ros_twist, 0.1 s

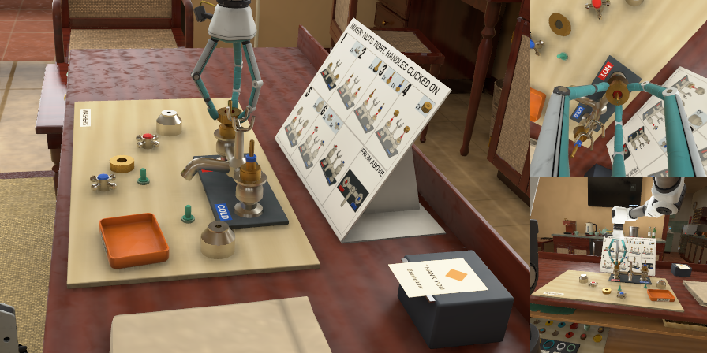R 664 -197 125, 0 0 -100, 100 1 0, 40, tips 0 -27 199, 21 13 199, -24 14 199. Base. Camera 298 -1375 626, 31 83 -45, 94 -33 6

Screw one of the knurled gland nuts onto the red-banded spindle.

twist: {linear: {x: 0.005, y: -0.005, z: -0.011}, angular: {x: 0.00, y: 0.00, z: 0.00}}
gripper: {position: 0.025}
thumb: {thumb_x: 0.000, thumb_y: 0.000, thumb_z: 0.000}
index: {index_x: 0.000, index_y: 0.000, index_z: 0.000}
middle: {middle_x: 0.000, middle_y: 0.000, middle_z: 0.000}
cmd_vel: {linear: {x: 0.000, y: 0.000}, angular: {z: 0.00}}
